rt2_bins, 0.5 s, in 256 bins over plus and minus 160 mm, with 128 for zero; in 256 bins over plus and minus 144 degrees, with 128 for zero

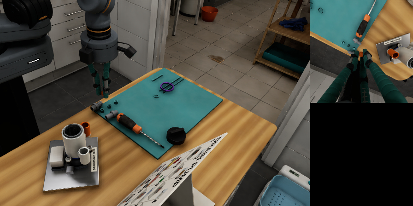R 354 220 143, 1 1 -100, 97 -26 0, 16. Base. Camera 880 -180 672, -47 60 -65, 74 67 8

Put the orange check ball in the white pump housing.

0 165 52 158 128 128 125 232 128 128 128
